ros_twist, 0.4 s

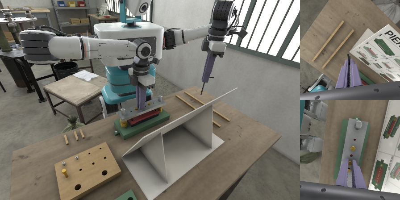R 324 -59 112, 0 0 -100, 98 17 0, 11. L 410 212 239, 1 0 -100, 83 -56 1, 4. Base. Camera 836 -284 539, -72 38 -58, 44 90 4

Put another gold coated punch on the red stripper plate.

right_twist: {linear: {x: 0.000, y: 0.000, z: 0.000}, angular: {x: 0.00, y: 0.00, z: 0.00}}
right_gripper: {position: 0.029}
left_twist: {linear: {x: 0.000, y: 0.000, z: 0.000}, angular: {x: 0.00, y: 0.00, z: 0.00}}
left_gripper: {position: 0.000}
cmd_vel: {linear: {x: 0.000, y: 0.000}, angular: {z: 0.000}}
